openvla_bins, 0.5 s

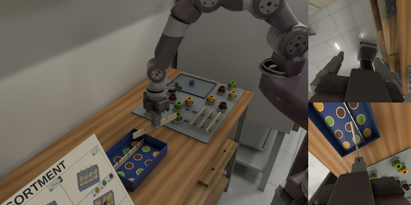R 7 76 986, 0 82 57, -60 -46 66, 2. L 257 240 464, 0 83 56, -41 -51 75, 94. Base. Camera 727, 0 -83 -56

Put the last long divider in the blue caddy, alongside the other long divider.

90 179 73 129 85 99 0 128 128 128 128 128 128 255 128 128 128
